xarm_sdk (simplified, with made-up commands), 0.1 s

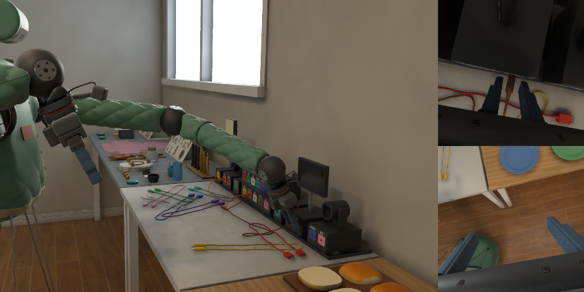R 394 -525 352, 41 8 -91, 20 -98 0, 110. L 983 -78 55, 40 8 -91, 20 -98 0, 26. Base. Camera 498 -1392 549, 17 97 -17, 99 -17 2
right.set_servo_cartesian([394.5, -525.3, 351.6, 179.9, -24.9, 11.5])
right.set_gripper_position(850)
left.set_servo_cartesian([982.9, -77.8, 55.2, -180.0, -24.3, 11.7])
left.set_gripper_position(204)
base.move(0.0, 0.0, 0.0)

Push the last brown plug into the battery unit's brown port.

right.set_servo_cartesian([394.4, -525.1, 351.6, 179.9, -24.9, 11.5])
left.set_servo_cartesian([978.9, -77.4, 62.8, -180.0, -24.3, 11.7])
base.move(-0.1, 0.0, 0.0)
